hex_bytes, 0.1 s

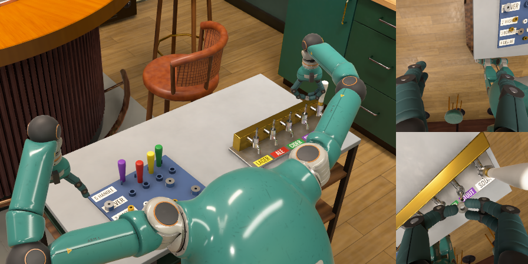R 452 1176 1706, 7 100 0, 100 -7 2, 10, tips 0 -15 130, 12 12 130, -12 12 130. L -322 1028 992, 1 100 0, 87 -1 50, 126, tips 0 75 145, 12 -74 147, -12 -74 147. Base. Camera 1335, 2 62 78, 100 -4 0

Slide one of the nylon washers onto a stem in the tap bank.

7F57F7812800800800FFF800800800800800800800800800800800800800800800000800800800800800800800800800800800800
